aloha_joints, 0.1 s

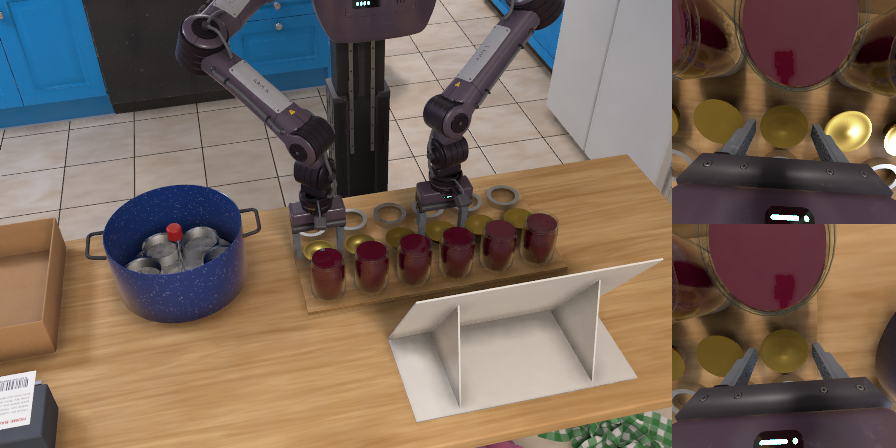R joints 81 40 -109 84 -64 -5 -45, 500 -226 40, 0 0 -100, 0 -100 0, 79. L joints 91 7 -127 77 -54 9 -18, 500 46 41, 0 0 -100, 0 -100 0, 79. Torso joints 855. Base. Camera 1648 -399 1115, -74 14 -66, 20 98 -3
[1.589, 0.131, -2.220, 1.345, -0.940, 0.149, -0.312, 0.72, 1.407, 0.695, -1.902, 1.468, -1.121, -0.087, -0.794, 0.72, 0.855, 0.000, 0.000, 0.000]

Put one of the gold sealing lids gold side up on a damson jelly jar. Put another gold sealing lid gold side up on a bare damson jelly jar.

[1.590, 0.128, -2.220, 1.341, -0.942, 0.153, -0.313, 0.58, 1.409, 0.695, -1.901, 1.467, -1.123, -0.083, -0.795, 0.58, 0.855, 0.000, 0.000, 0.000]
